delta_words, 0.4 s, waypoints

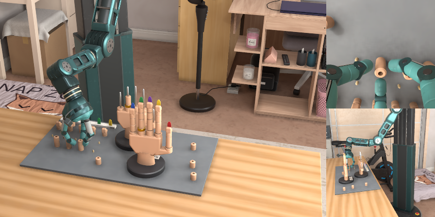R -272 892 1414, 1 100 0, -77 0 63, 27, tips 0 -22 153, 19 11 153, -19 11 153. Base. Camera 1792, 0 48 88, 100 -1 0

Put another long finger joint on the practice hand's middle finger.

R near 1 tipaway 0 close 11t500505500i495497500m505497500 B500500500
